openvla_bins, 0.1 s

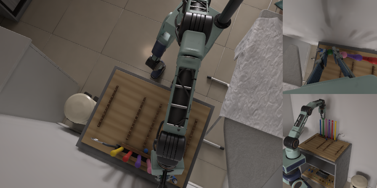R 81 307 713, 2 62 78, -100 2 1, 21. Base. Camera 1100, -1 -22 -97

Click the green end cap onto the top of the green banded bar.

128 128 128 128 128 128 62 128 128 128
